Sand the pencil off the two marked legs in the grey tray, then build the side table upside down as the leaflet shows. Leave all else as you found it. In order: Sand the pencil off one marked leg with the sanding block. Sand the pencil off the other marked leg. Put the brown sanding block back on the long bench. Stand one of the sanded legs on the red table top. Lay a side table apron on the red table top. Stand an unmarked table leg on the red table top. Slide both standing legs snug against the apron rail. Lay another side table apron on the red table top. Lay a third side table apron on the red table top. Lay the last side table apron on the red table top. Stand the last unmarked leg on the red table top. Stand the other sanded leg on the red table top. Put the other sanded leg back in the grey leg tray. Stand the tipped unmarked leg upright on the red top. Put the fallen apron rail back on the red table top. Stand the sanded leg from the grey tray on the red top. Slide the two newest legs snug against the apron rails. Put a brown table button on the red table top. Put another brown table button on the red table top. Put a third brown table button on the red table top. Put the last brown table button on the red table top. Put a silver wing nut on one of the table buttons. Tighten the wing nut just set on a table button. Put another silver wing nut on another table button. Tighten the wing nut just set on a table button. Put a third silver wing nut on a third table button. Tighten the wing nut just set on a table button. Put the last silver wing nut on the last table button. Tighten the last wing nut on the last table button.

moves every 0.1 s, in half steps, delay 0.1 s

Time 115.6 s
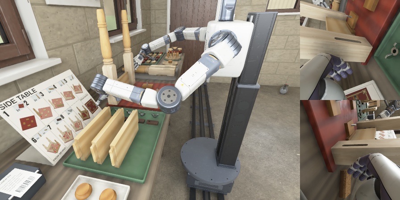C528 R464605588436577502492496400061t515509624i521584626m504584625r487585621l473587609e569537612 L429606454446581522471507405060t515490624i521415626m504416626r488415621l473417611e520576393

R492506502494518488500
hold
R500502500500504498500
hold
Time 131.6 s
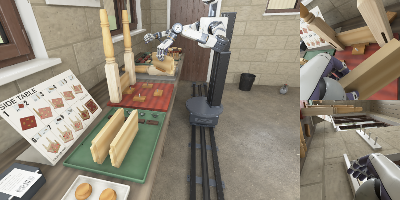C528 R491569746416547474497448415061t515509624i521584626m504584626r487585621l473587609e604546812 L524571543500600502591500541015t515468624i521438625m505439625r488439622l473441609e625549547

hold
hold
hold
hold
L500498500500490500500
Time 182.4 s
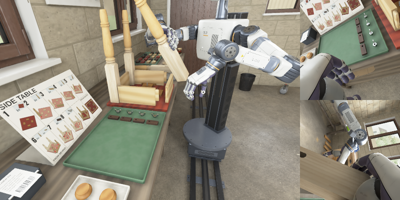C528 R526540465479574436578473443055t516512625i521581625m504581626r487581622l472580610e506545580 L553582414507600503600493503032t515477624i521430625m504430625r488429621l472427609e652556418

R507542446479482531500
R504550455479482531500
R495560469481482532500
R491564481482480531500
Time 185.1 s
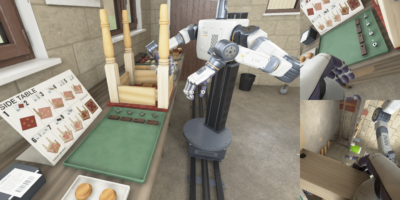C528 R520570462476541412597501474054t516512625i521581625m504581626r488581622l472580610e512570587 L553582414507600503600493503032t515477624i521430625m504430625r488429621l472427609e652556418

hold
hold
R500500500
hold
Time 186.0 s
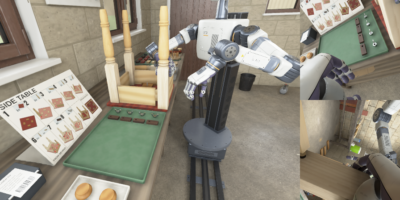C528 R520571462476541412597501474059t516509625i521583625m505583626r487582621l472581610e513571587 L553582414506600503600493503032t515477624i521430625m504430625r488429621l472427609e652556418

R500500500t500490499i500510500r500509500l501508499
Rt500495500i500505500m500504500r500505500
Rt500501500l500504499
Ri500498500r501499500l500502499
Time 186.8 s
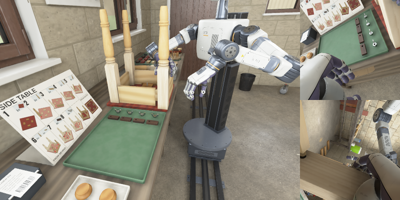C528 R520571462476541412597501475073t515503624i521590626m504590625r488591621l473593608e513571587 L553582414506600503600493503032t515477624i521430625m504430625r488429621l472427609e652556418

hold
hold
R499502499
hold
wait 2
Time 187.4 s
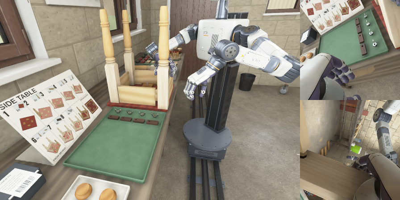C528 R520572462476541412597501475072t515503624i521590626m504590625r488591621l473593608e513571587 L553582414506600503600493503032t515477624i521430625m504430625r488429621l472427609e652556418

R508488526 L509500478504502499500
R514476553t500499500i500501500m500501500r500501500l500501500e489484552 L517500451507504499500
R513466584503504500500 L519496421511504498500
R507464601507506499500 L517494410516504496500
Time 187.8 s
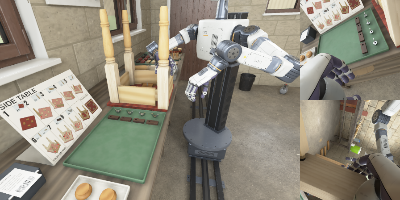C528 R521570467476541412597501474073t515503624i521590626m504590625r488591621l473593608e512570591 L554582410507600506600493502032t515477624i521430625m504430625r488429621l472427609e652556418

R487476609514514498500 L515496423514504498500
R469490604520520495500 L516504447513502499500
R464500584521520494500 L512506472
R473502561517516495500
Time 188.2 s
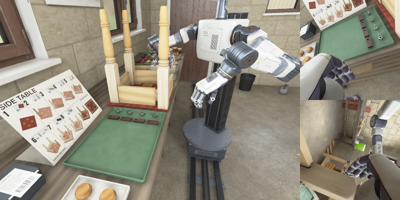C528 R519565487469548418594502466074t515502624i521591626m504591625r488591621l473592608e510563610 L558581396509599515600491498032t515477624i521430625m504430625r488429621l472427609e648555418

R483502532
hold
hold
hold
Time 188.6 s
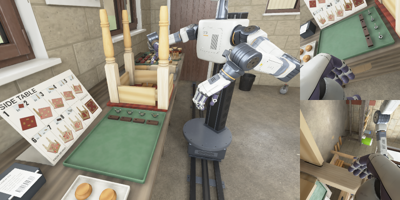C528 R515566495465555424592503460074t515502624i521591626m504591625r488591621l473592608e511560617 L558582394509598516600491499032t515477624i521430625m504430625r488429621l472427609e648555418

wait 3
R500500500
hold
hold
B501501498
L499500501 B504503491
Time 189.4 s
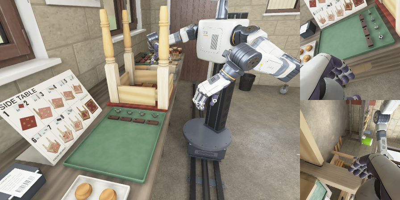C528 R515566495465555424592503460074t515502624i521591626m504591625r488591621l473592608e511560616 L558582394509598516600491499032t515477624i521430625m504430625r488429621l472427609e648555418

B508507482
L497502500 B511511472
B515515462
B519520453
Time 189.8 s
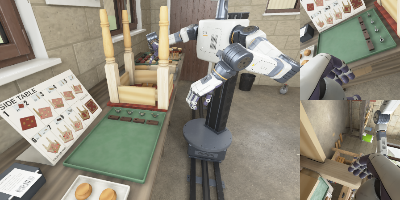C528 R512566497461555426590503456074t515502624i521591626m504591625r488591621l473592608e513560619 L549582395510598515599491494032t515477624i521430625m504430625r488429621l472427609e641555414

B522524445
B525528438
B526533431
B526538427
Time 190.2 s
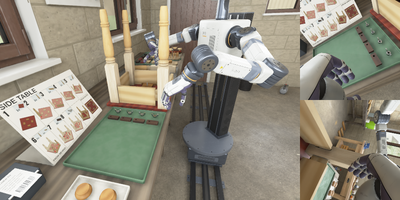C528 R501566504450555433582503442074t515502624i521591626m504591625r488591621l473592608e521560624 L522582397512598514597491478032t515477624i521430625m504430625r488429621l472427609e615555401

B526542422
B525545419
B523546418
B521549416
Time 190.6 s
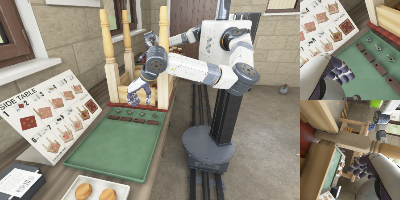C528 R491566514437555446567503425074t515502624i521591626m504591625r488591621l473592608e538560626 L488582404515598511590491457032t515477624i521430625m504430625r488429621l472427609e579555388

B516550418
B513550419
B510548423
B507545426
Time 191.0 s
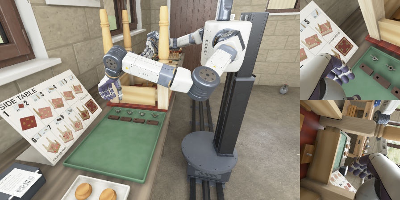C528 R488566525425555463547503412074t515502624i521591626m504591625r488591621l473592608e560560622 L458582419517598507577491437032t515477624i521430625m504430625r488429621l472427609e543555382

B504542431
B501537438
B499533445
B498528453
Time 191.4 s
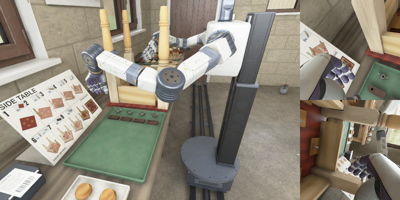C528 R491566533419555479527503404074t515502624i521591626m504591625r488591621l473592608e582560614 L441582436518598503562491422032t515477624i521430625m504430625r488429621l472427609e516555382

B498522462
B498516471
B498510481
B499505490
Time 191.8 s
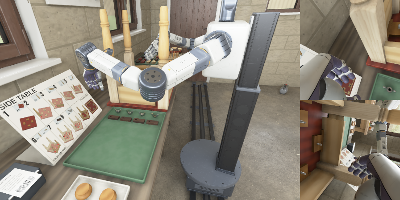C528 R496566538417555488516503401074t515502624i521591626m504591625r488591621l473592608e596560607 L434582447518598501553491415032t515477624i521430625m504430625r488429621l472427609e503555385

hold
hold
R510502516501508494500
R521504534502516487500
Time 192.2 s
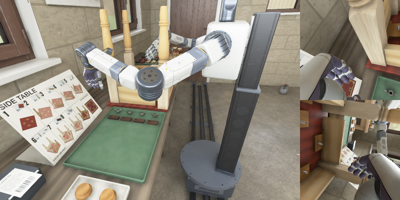C528 R497566539417555490514503401074t515502624i521591626m504591625r488591621l473592608e598560606 L434582450518598501551491415032t515477624i521430625m504430625r488429621l472427609e501555385

R533506552500524482500
R539510561500530478500
R538510564500534478500
R533510561498534478500
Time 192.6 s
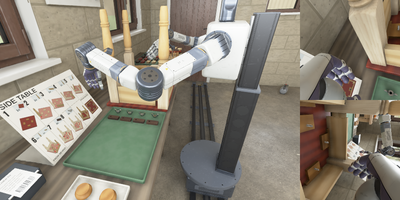C528 R502567548423564502500503400074t515502624i521591626m504591625r488591621l473592608e605557609 L434582449518598501551491415032t515477624i521430625m504430625r488429621l472427609e501555385

R530510557496536478500
R528510556496536480500
R525508552494536483500
R523508550492538483500
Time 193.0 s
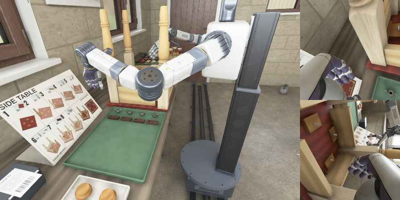C528 R509570560435574517477502403074t515502624i521591626m504591625r488591621l473592608e613552612 L434582449518598501551491415032t515477624i521430625m504430625r488429621l472427609e501555385

R520506547491538484500
R517506545491538486500
R515506544491538486500
R513506542489538488500
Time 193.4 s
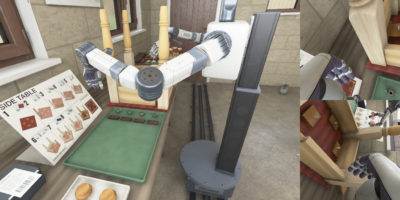C528 R513571570449581527453500411074t515502624i521591626m504591625r488591621l473592608e619550612 L434582449518598501551491415032t515477624i521430625m504430625r488429621l472427609e501555385

R511506543487538488500
R510506541488538490500
R508506539488538490500
R508506537488538492500e511488502
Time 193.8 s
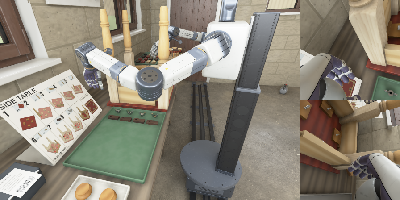C528 R516573578463587532433498426074t515502624i521591626m504591625r488591621l473592608e622548613 L434582449518598501551491415032t515477624i521430625m504430625r488429621l472427609e501555385

R506504538486538493500
R506504538486538493500
R503504536486538493500
R503506536487538495500
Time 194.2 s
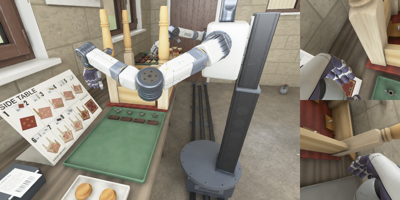C528 R518574585476592531416496446074t515502624i521591626m504591625r488591621l473592608e623547613 L434582449518598501551491415032t515477624i521430625m504430625r488429621l472427609e501555385

R501506535487538497500
R501506536485538497500
R499506535485538497500
R499506535485538497500
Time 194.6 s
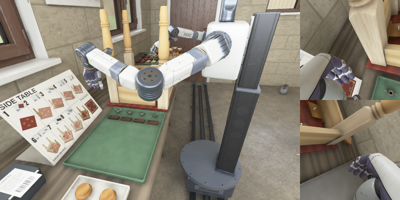C528 R519575592487595527405495470074t515502624i521591626m504591625r488591621l473592608e624547613 L434582449518598501551491415032t515477624i521430625m504430625r488429621l472427609e501555385

R497508533487538497500
R497508533485538499500
R497508533485538499500
R497508535485540499500
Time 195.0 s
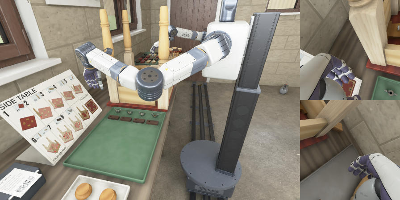C528 R519577598494598520400495495074t515502624i521591626m504591625r488591621l473592608e623548613 L434582449518598501551491415032t515477624i521430625m504430625r488429621l472427609e501555385

R495508536488540500500
R495508534488540500500
R495508534488538500500
R495510534488538502500
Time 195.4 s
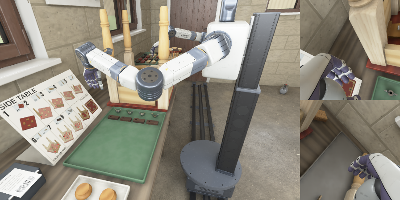C528 R518578605499599511403496522074t515502624i521591626m504591625r488591621l473592608e622549613 L434582449518598501551491415032t515477624i521430625m504430625r488429621l472427609e501555385

R495512536488538502500
R493512536488540502500
R493514536488540502500
R493514534489540504500
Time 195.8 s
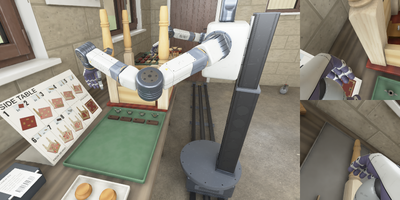C528 R517580611499600503412498547074t515502624i521591626m504591625r488591621l473592608e620550612 L434582449518598501551491415032t515477624i521430625m504430625r488429621l472427609e501555385

R495514534491540504500e487504498
R495514534491540504500e487502498
R495516536493540504500
R495518536493540504500
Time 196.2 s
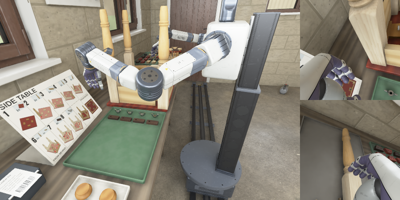C528 R516583618497600496427500569074t515502624i521591626m504591625r488591621l473592608e617551612 L434582449518598501551491415032t515477624i521430625m504430625r488429621l472427609e501555385

R495520538493540506500
R495518538493540506500
R497518535495540505500
R497520535495540505500
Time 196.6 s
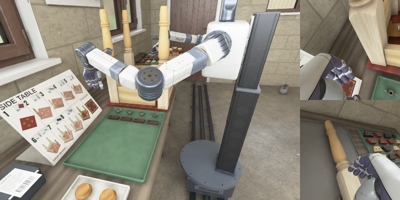C528 R515587625492599492448502585074t515502624i521591626m504591625r488591621l473592608e614553611 L434582449518598501551491415032t515477624i521430625m504430625r488429621l472427609e501555385

R497522535497540507500
R499524537497540507500
R501524536499540506500
R501524536502540508500
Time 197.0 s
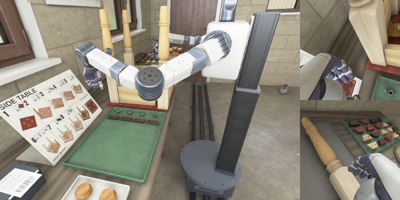C528 R514591632485599492473503596074t515502624i521591626m504591625r488591621l473592608e611556610 L434582449518598501551491415032t515477624i521430625m504430625r488429621l472427609e501555385

R503524536502540508500
R505524534504542507500e483508495
R505526534504540507500
R505524534506538507500
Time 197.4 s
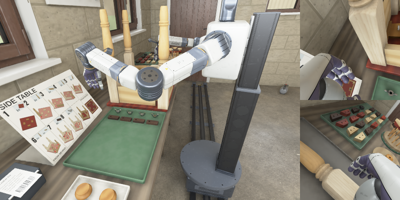C528 R514595639479598498500502600074t515502624i521591626m504591625r488591621l473592608e608558609 L434582449518598501551491415032t515477624i521430625m504430625r488429621l472427609e501555385

R506520527503530505500
R504514518503522505500
R502508510
hold
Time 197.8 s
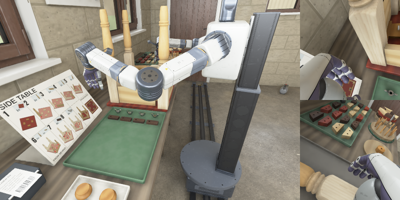C528 R515599645475597505521500598074t515502624i521591626m504591625r488591621l473592608e605560608 L434582449518598501551491415032t515477624i521430625m504430625r488429621l472427609e501555385

R500500500500502500500
hold
hold
hold
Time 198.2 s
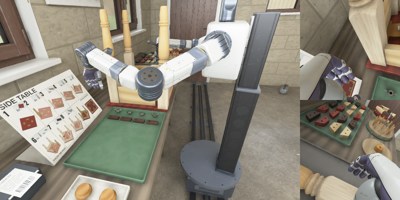C528 R515600645475597506523500597074t515502624i521591626m504591625r488591621l473592608e604561608 L434582449518598501551491415032t515477624i521430625m504430625r488429621l472427609e501555385

R496518503
R491538506
R487558507
R485560507
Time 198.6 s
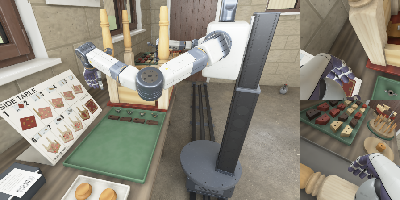C528 R514604646475597506523500597074t515502624i521591626m504591625r488591621l473592608e604562607 L434582449518598501551491415032t515477624i521430625m504430625r488429621l472427609e501555385

R487562505
R487560505
R488552502
R490540502
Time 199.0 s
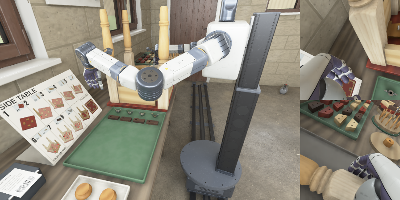C528 R511616647475597506523500597074t515502624i521591626m504591625r488591621l473592608e600566605 L434582449518598501551491415032t515477624i521430625m504430625r488429621l472427609e501555385

R494520501
hold
hold
Rt500508500i500495500m500494500r500494500l499500500
R500502500500500500500t500514500i500489500m500488500r500488500
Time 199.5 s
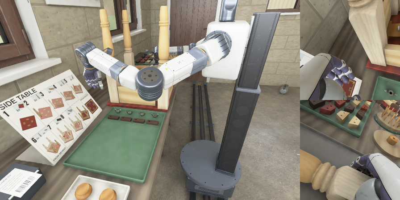C528 R510619647475597506523500597074t515502624i521591626m504591625r488591621l473593608e599568603 L434582449518598501551491415032t515477624i521430625m504430625r488429621l472427609e501555385

Rt500514500i500489500m500488500r500488500
Rt500505501i500489500m500489500r500489500
Rt500508500i500499500m500500499r500499500l500499501
Rt501525496i499492499m500497498r500498500l500498501
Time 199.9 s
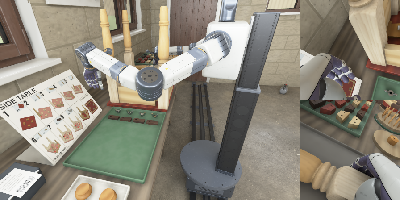C528 R511620647475597506523500597057t515509624i521581626m504581626r488580622l473592608e599568603 L434582449518598501551491415032t515477624i521430625m504430625r488429621l472427609e501555385

Rt503542490i499486498m500494498r500496500l500498501
R498500500t503543488i499481497m500491498r500495499l500496501
R500496502t503543487i500478496m500487498
R504478499r500494499l500497501e506486509
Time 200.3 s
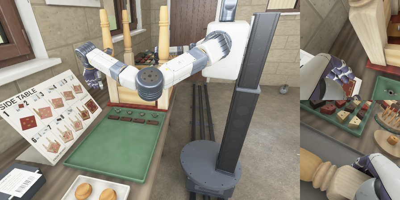C528 R510620647475597506523500597055t516512624i521581626m504582625r487581622l472591609e599568603 L434582449518598501551491415032t515477624i521430625m504430625r488429621l472427609e501555385

R508454498t500543487l500501500
R512428498
R515416495t499541488
R515424495t499539489i500480497m500489498l501500500
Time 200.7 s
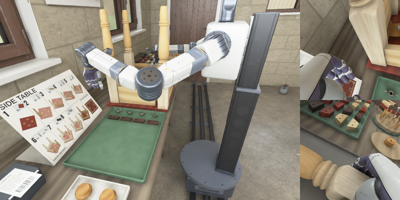C528 R512614647475597506523500597054t517513625i521581625m504581625r487580621l472589609e601566605 L433582450518598501551491415032t515477624i521430625m504430625r488429621l472427609e501555385

R511438496t499537490i500481497
R505466497t499536491i500482497m501490498r501495500
Rt499535491l500499500
R500492500
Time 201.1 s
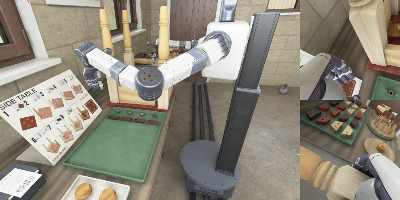C528 R514602646475597506523500597054t516513625i521581625m504581625r487581622l473590609e603562607 L434582450518598501551491415032t515477624i521430625m504430625r488429621l472427609e501555385

Rt499534492m500490498
R502494500r500495499l500498501
Ri500483498l500497501
hold
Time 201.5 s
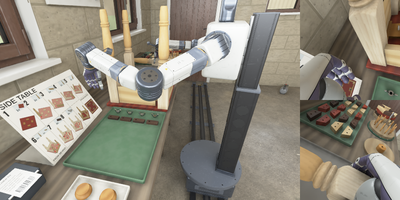C528 R514602646475597506523500597054t514512625i521581625m504582626r488582622l473589609e603562607 L434582450518598501551491415032t515477624i521430625m504430625r488429621l472427609e501555385

R504494497r501495499l500499500
Rt501535491i500482497
hold
Rt501537491m500489498l500499500
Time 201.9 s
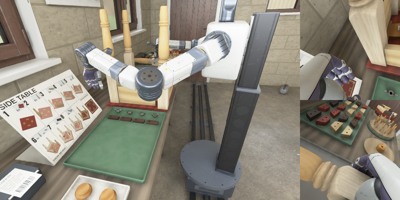C528 R514602646475597506523500597055t515512625i521581626m504582626r488582622l473588609e603562607 L434582450518598501551491415032t515477624i521430625m504430625r488429621l472427609e501555385

hold
Rt502538490i500481497
R502486500498496500500
R504474497493490504500
